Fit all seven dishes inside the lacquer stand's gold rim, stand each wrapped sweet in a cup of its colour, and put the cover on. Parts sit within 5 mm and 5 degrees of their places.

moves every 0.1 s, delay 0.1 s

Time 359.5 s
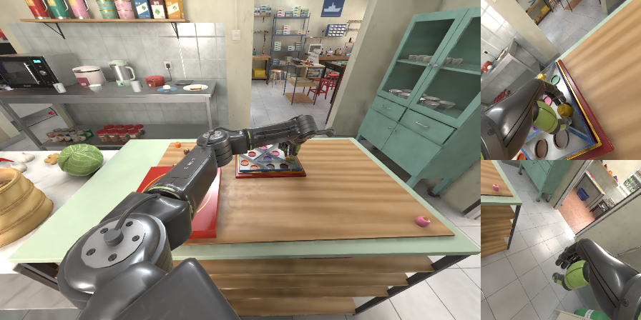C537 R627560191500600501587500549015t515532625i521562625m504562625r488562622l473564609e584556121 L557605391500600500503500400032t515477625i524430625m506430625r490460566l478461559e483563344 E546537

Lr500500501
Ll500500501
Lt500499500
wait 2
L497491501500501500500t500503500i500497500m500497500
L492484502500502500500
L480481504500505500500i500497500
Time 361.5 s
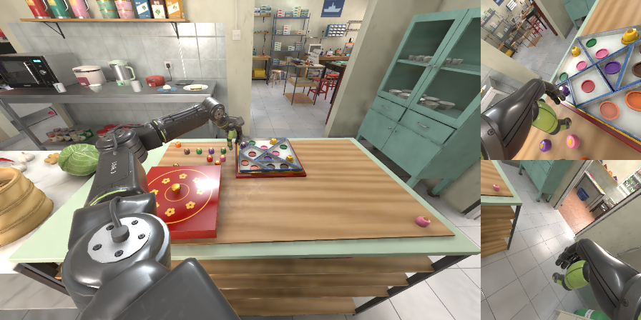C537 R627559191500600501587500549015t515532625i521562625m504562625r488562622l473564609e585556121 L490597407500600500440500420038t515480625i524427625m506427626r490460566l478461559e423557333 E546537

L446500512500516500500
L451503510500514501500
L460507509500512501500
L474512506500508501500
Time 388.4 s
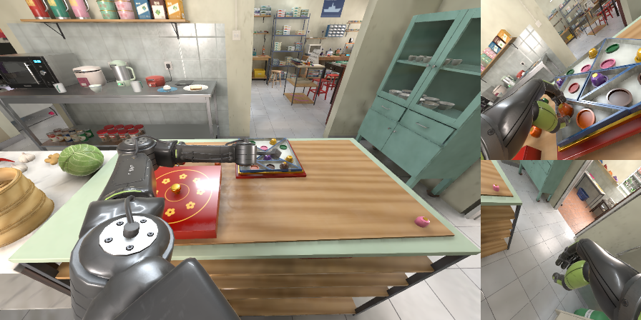C537 R627560191500600501587500549015t515532625i521562625m504562625r488562622l473564609e585556120 L508604386499594534505534406032t515476625i524430625m507429625r490459562l478460556e432564338 E546537

L499496500500501500500t500506500i500497500m500498500r500500501l500500501
L497489500500502500500r500500502l500500502
L488484500498507500500t500503500r500500502
L476482499496515500500t500499500r500500502
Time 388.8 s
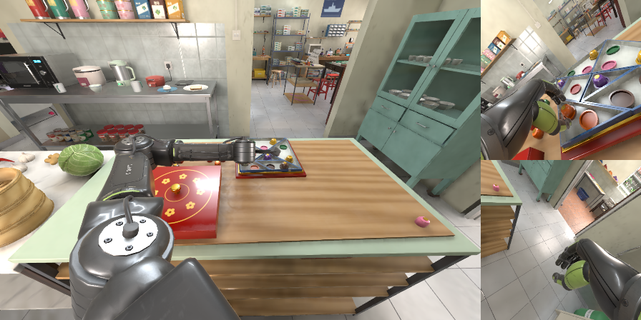C537 R627560191500600501587500549015t515532625i521562625m504562625r488562622l473564609e584556120 L505601386500594533500533406039t515482625i524427625m507427625r490459564l478460558e428562336 E546537

L462485498495522501500l501500501
L452492497494529501500r500500501e439470450
L451497497494530501500
L458498497495526501500l500501501
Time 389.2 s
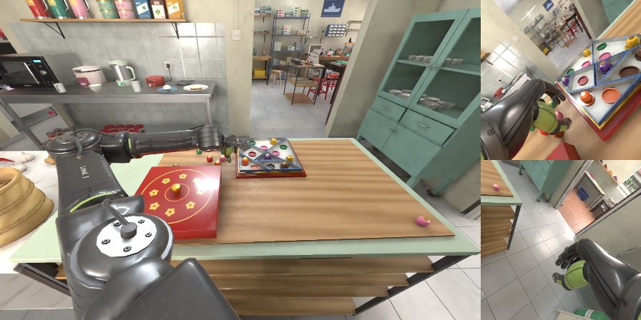C537 R627559191500600501587500549015t515532625i521562625m504562625r488562622l473564609e585556121 L488597384509597524463525411038t515480625i524427625m507427625r490459565l479460559e406550318 E546537

L464498499496522501500
L467499500496520502500
L468499501497519503500
L469499501497519503500
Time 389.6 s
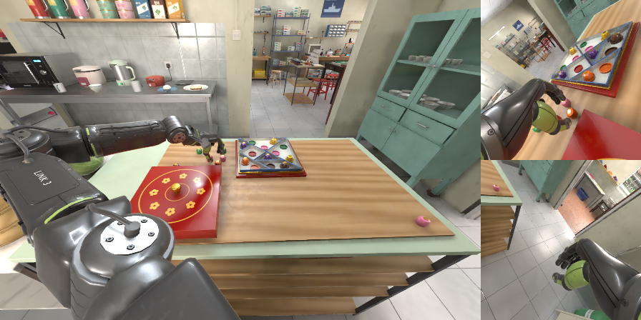C537 R627559191500600501587500549015t515532625i521562625m504562625r488562622l473564609e585556121 L473597383512598515436519425038t515480625i524427625m507427625r490459566l478461560e399543306 E546537

L469500500497519503500e494511492
L464500498496524504500e494523495
L457501497496529505500
L453501497496533506500
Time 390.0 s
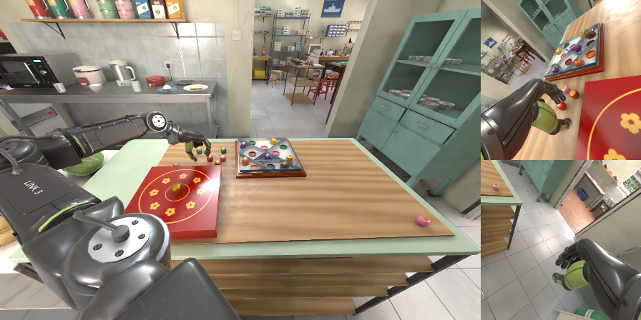C537 R627560191500600501587500549015t515532625i521562625m504562625r488562622l473564609e585556121 L457597383510599506414512451038t515480625i524427625m507427625r490459566l478461560e397549304 E546537

L452501496496534507500
L456504496497531507500
L462509496499526507500
L474513497499518505500
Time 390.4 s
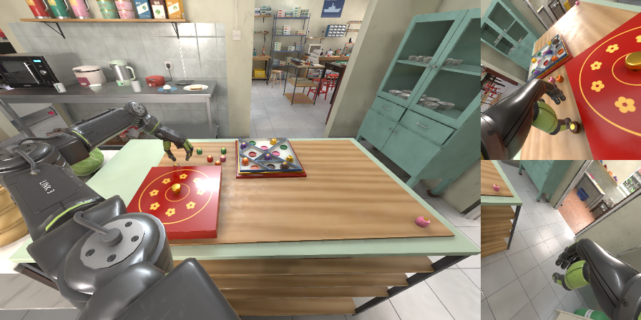C537 R627560191500600501587500549015t515532625i521562625m504562625r488562622l473564609e585556121 L438599381503600501400503493038t515480625i524427625m507427625r490459566l478461560e400552309 E546537

L487515498499510503500
L496511499
L500504500500501502500
hold
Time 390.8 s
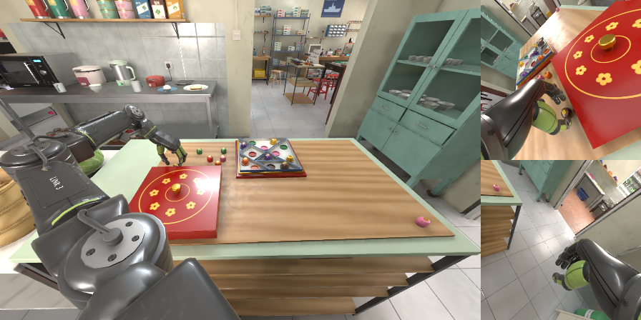C537 R627560191500600501587500549015t515532625i521562625m504562625r488562622l473564609e585556120 L434603381501600500400501502038t515480625i524427625m507427625r490459566l478461560e401552311 E546537

hold
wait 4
L502499501
hold
L502500500
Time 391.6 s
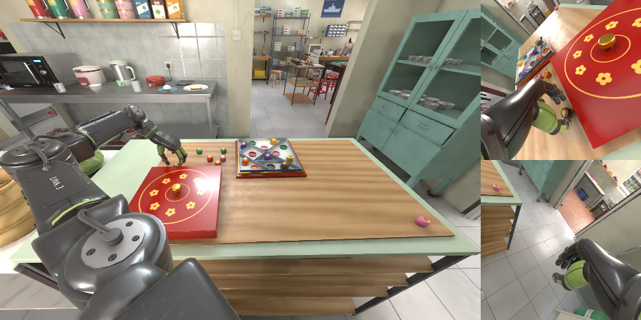C537 R627560191500600501587500549015t515532625i521562625m504562625r488562622l473564609e585556121 L434603381500600500400500502038t515480625i524427625m507427625r490459566l478461560e401552312 E546537

hold
hold
L500503503499501500500
L500509507t500496500i499502500m500503500
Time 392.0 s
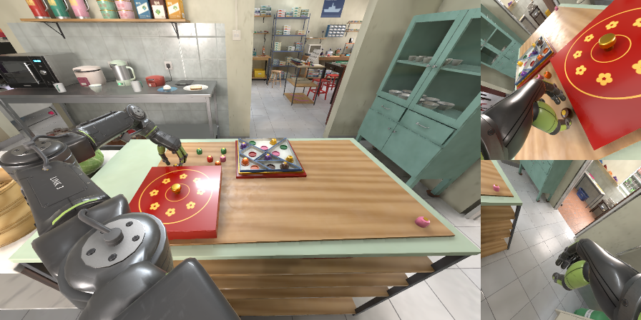C537 R627560191500600501587500549015t515532625i521562625m504562625r488562622l473564609e585556121 L434604381500600500400500502038t515480625i524427625m507427625r490459566l478461560e402552312 E546537

L501514506499501500500t500494500i499504500m500505500
L500515503t500494500i500504500m500505500
L500510500t500495500i500504500m500505500
Lt500499499i500499500m500501499
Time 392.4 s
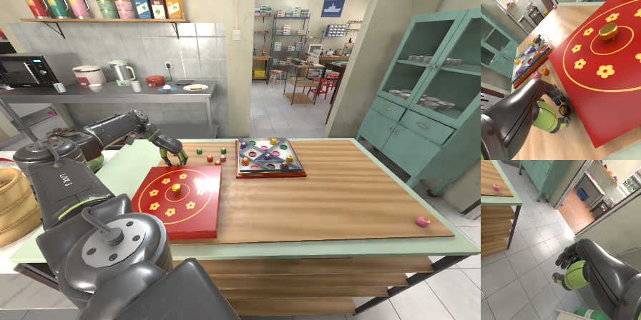C537 R627560191500600501587500549015t515532625i521562625m504562625r488562622l473564609e585556120 L434610383501600499400501504027t515474625i524431625m507432625r490459566l478461560e404553315 E546537

L501500500t500493498i500502500m500503499l500499499
Lt500490497i500504499m499504498r500500497l501500497
Lt500493498i500504499m500504499l501499497
Lt500493499m500505499r500500497
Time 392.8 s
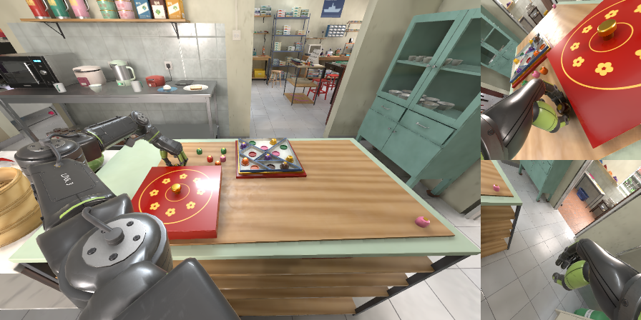C537 R627560191500600501587500549015t515532625i521562625m504562625r488562622l473564609e585556121 L434610383501600499400501503022t515470624i524433625m506433625r490459564l479461558e404553315 E546537

Lt501492498i499504499m500506498r500500497l501499498
L502492500t501491498l500500498
L504484500r500500497l500500498
L514474500500502500500t500492499i500503500m500505499l500500498
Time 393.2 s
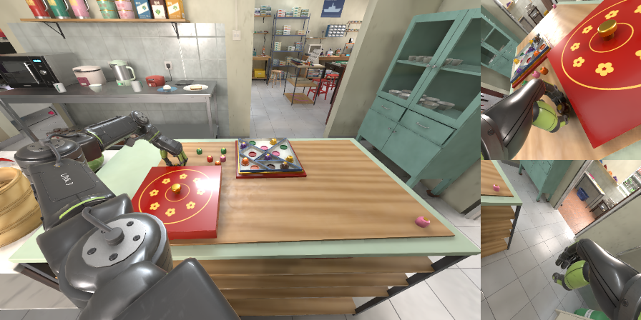C537 R627560191500600501587500549015t515532625i521562625m504562625r488562622l473564609e585556120 L434608383501600499400501503022t516470624i523433625m506434625r490459561l479460555e403552314 E546537

L528466500500504500500t500493499r500499497l500499498
L543469500499505500500i500502500m500504499l500499498
L553479500499506500500t500495499m500503499
L559489500500508500500t499497499i499500500m500502499r499499499
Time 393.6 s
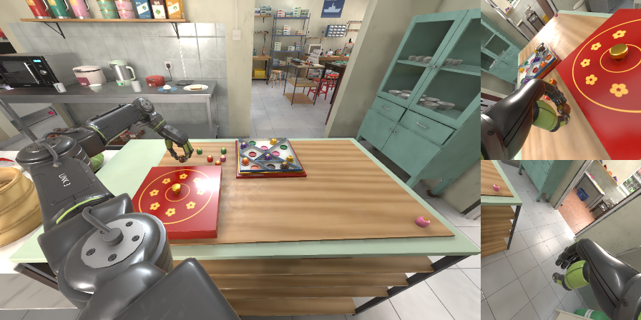C537 R627560191500600501587500549015t515532625i521562625m504562625r488562622l473564609e585556121 L447596382500600499400500509022t516471624i524433625m507434625r490459558l478459552e407553318 E546537

L561495500500508500500r499499501l500500501
L561499500500508500500t500497499r500500502l500500502
L561500500500508499500t500497499
L561500499500507499500r500501502l501501502
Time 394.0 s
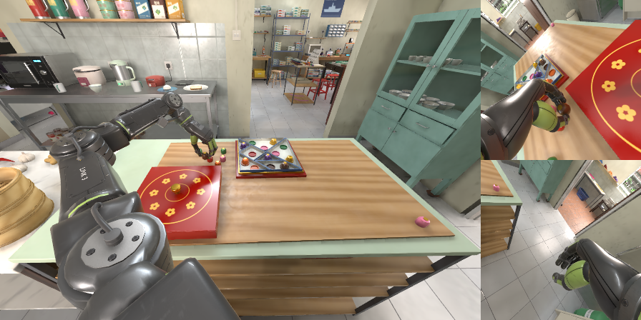C537 R627560191500600501587500549015t515532625i521562625m504562625r488562622l473564609e585556120 L473594382500600499402500521023t515471624i523433625m507433625r490458559l478459553e416554328 E546537

L561499499500507500500
L561499499501508500500t500496499m500503499
L561499500501508500500t500495499i500502499r500499499l500500499
L560499499501508500500t500494499m500504499l500499499e542500521
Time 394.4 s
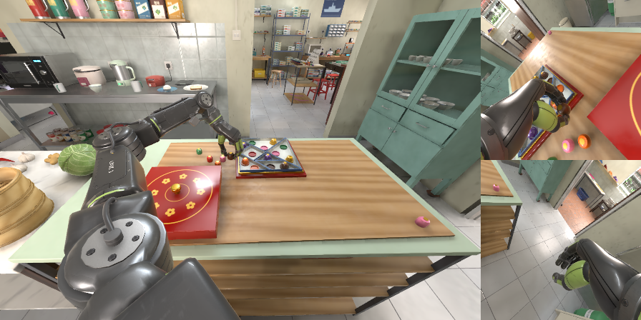C537 R627560191500600501587500549015t515532625i521562625m504562625r488562622l473564609e585556120 L499594381500600499405500532023t515471624i523433625m507434625r490459560l479460555e432556338 E546537

L560499499500507499500r500499498l500499499
L558499499500507499500t500493499i500502500l500499499
L555500499501507500500m499505499r500499498l500500498
L545499499501506500500
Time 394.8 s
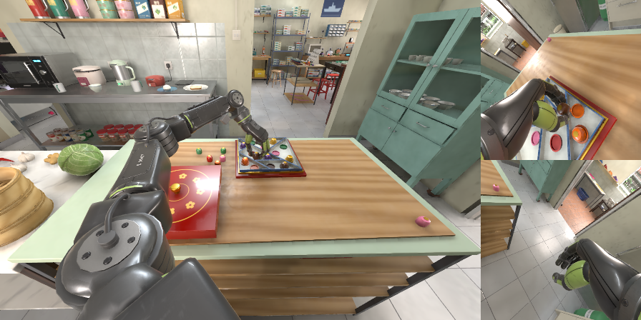C537 R627559191500600501587500549015t515532625i521562625m504562625r488562622l473564609e585556121 L524594380500600499410500543022t515471624i524433625m507434625r490458559l478459553e453556345 E546537

L532499499501504500500t500495499m500503499
L516499499t500497499i500501500l501500500
L505499500500501499500t500498499m500502499r500501502l501500502
Lt500499499i500500499r500501503
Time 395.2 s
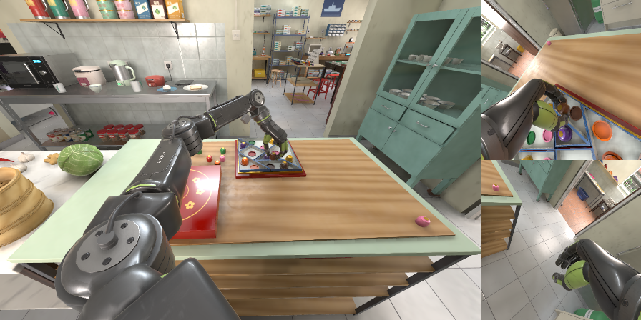C537 R627560191500600501587500549015t515532625i521562625m504562625r488562622l473564609e584556121 L536594380500600500412500547023t515471624i524433625m506434625r490457557l478459552e462556346 E546537

Lr500501503l500501503
Lt500497499r500501502
Lt500492499i500503500m500504499
Lt501488498i499505500m500506498r500500498l500499499
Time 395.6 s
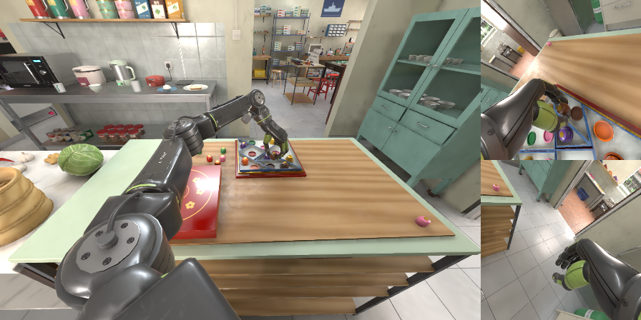C537 R627560191500600501587500549015t515532625i521562625m504562625r488562622l473564609e585556121 L536594380500600499412501548023t515472624i524433625m506434625r490459561l478460555e462556346 E546537

Lt501487497i499506499m500507497l501499498
Lt500490497i499504499m500506498r500499497l501499498
Lt500494498i500503499m500504498r500499497l500499498
Lt500496499i500501500m500503499
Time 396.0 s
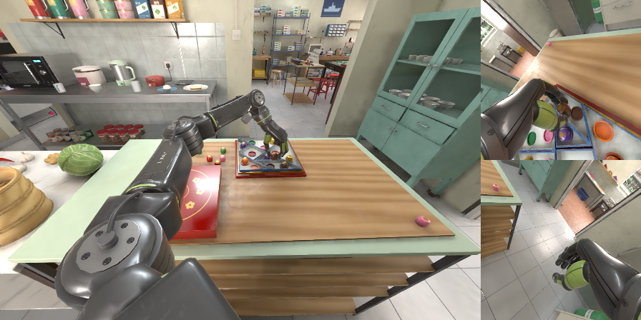C537 R627560191500600501587500549015t515532625i521562625m504562625r488562622l473564609e585556121 L536594380500600499412501548021t515470624i523434625m506434625r490458558l479459553e462556346 E546537

L498499499t500497499r499500500
Lt500496499l501501501
Lr500500502
L499499500m500502499
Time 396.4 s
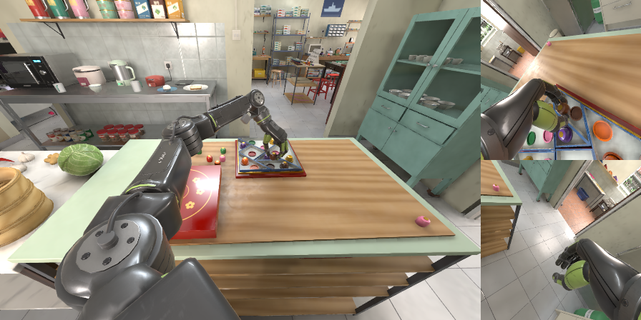C537 R627560191500600501587500549015t515532625i521562625m504562625r488562622l473564609e585556121 L535594380500600499412501548023t515471624i524433625m506434625r490458558l479459553e461556346 E546537

Lr500500501l500500501
L498501500
L496507498501500500500
L495513496t500495499i499502499m500504499
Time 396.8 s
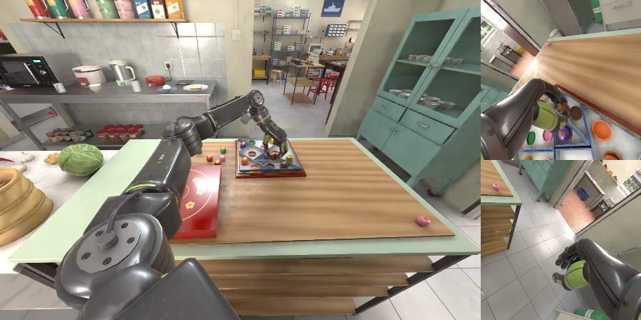C537 R627560191500600501587500549015t515532625i521562625m504562625r488562622l473564609e585556121 L535595380500600500412500548023t515471624i524433625m506434625r490458559l478459554e460556346 E546537

L496517497
L499518499t500494499l501500499
L500517500t500493499i500503500r500500499
L499512500500500501500t500496499i500502500m500502499l500500499
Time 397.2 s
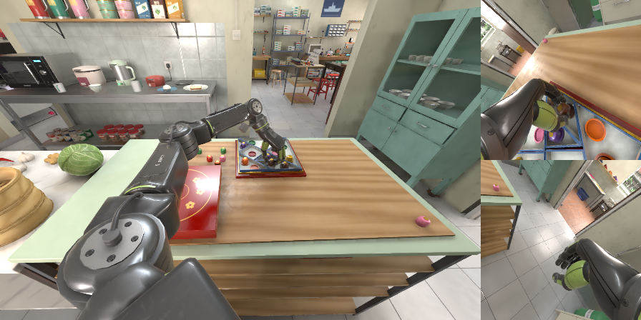C537 R627560191500600501587500549015t515532625i521562625m504562625r488562622l473564609e585556121 L534603379500600500412500548022t515471624i523433625m506434625r490458559l479459553e458560345 E546537

L499506500t500499500i500501500m500501500r500499500l500500501e500497500
L499501500t500502500i500498500m500499500r500500501e500498500
Lt500503500i500497500m500497500e499498500
hold
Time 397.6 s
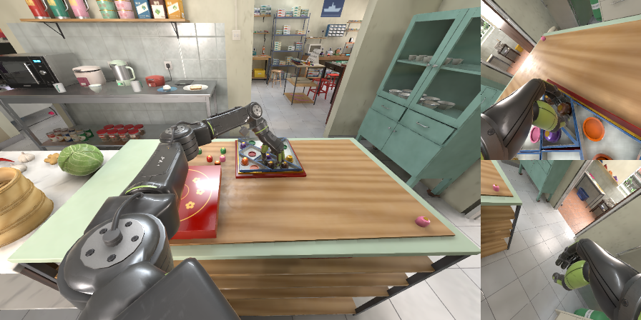C537 R627559191500600501587500549015t515532625i521562625m504562625r488562622l473564609e585556121 L534604379499600500412499548026t515473625i523432625m506433625r490458559l478459554e458559345 E546537

Lt500502500i500499500
Lt500502500m500499500r500500502l500501502
Lr500500503l501502503
Lm500499500r500500503
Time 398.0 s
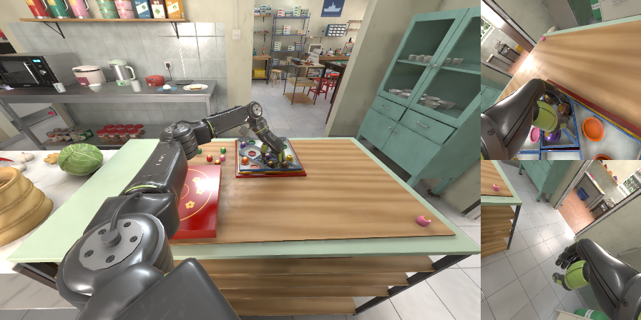C537 R627559191500600501587500549015t515532625i521562625m504562625r488562622l473564609e585556121 L534604379499600500412499548030t515476624i523431625m506431625r490458561l478461556e458559345 E546537

Ll501501502
Lr500500502l500500502
hold
Lr500500502
L499497500t500504500i500496500m500497500r500501501l500500501
L498491500r500501501
